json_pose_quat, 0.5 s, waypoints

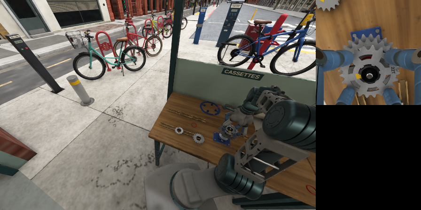R 281 -382 147, 0 0 -100, -4 -100 0, 69, tips 0 -42 157, 44 0 157, 0 46 158, -44 0 158. Base. Head -12 45. Camera 20 146 719, 69 -15 -71, -21 -98 0
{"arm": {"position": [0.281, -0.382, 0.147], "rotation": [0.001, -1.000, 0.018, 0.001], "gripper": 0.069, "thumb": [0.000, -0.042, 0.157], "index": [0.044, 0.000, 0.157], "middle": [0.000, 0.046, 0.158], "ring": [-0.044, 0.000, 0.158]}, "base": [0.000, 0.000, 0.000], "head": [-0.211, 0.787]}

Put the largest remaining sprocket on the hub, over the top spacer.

{"arm": {"position": [0.281, -0.382, 0.139], "gripper": 0.054, "thumb": [0.000, -0.034, 0.155], "index": [0.031, 0.000, 0.154], "middle": [0.000, 0.031, 0.154], "ring": [-0.031, 0.000, 0.155]}}
